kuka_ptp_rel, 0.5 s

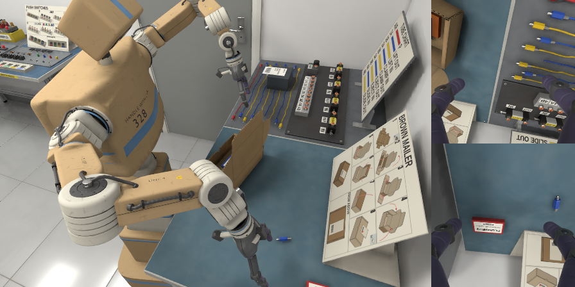R joints 118 54 -123 94 -61 -3 46, 507 -429 960, 41 -6 -91, 12 99 -1, 102, tips 0 -60 146, 0 59 147. L joints 121 33 -108 111 -69 7 78, 444 196 1020, 30 -14 -94, 4 99 -13, 97, tips 0 57 146, 0 -56 147. Torso joints 491. Base. Camera 465 -727 1643, -13 72 -69, 99 11 -8

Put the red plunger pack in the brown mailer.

R: PTP_REL {A1 -13.30, A2 -11.24, A3 1.42, A4 -32.18, A5 12.88, A6 6.09, A7 -11.30}
R: GRIP(102.2)
L: PTP_REL {A1 0.01, A2 0.04, A3 0.02, A4 0.14, A5 0.00, A6 -0.06, A7 0.09}
L: GRIP(96.8)
